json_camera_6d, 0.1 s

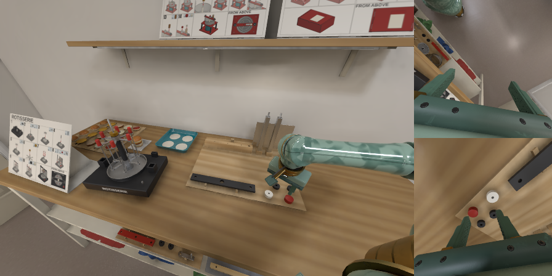R 279 179 514, 17 72 68, -70 -40 60, 52. L -712 148 125, 0 83 55, -91 23 -36, 110. Base. Head -25 34. Camera 1438, 0 -83 -55
{"right": {"position": [0.279, 0.179, 0.514], "rotation": [-0.698, 0.573, -0.430, -0.696, -0.398, 0.598], "gripper": 0.052}, "left": {"position": [-0.712, 0.148, 0.125], "rotation": [0.425, 0.499, -0.755, -0.905, 0.232, -0.357], "gripper": 0.110}, "base": [0.000, 0.000, 0.000], "head": [-0.431, 0.585]}

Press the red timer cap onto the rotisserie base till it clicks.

{"right": {"position": [0.311, 0.201, 0.524], "rotation": [-0.807, 0.505, -0.307, -0.553, -0.462, 0.693], "gripper": 0.052}, "left": {"position": [-0.712, 0.148, 0.125], "rotation": [0.425, 0.499, -0.755, -0.905, 0.231, -0.357], "gripper": 0.110}, "base": [0.000, 0.000, 0.000], "head": [-0.432, 0.586]}
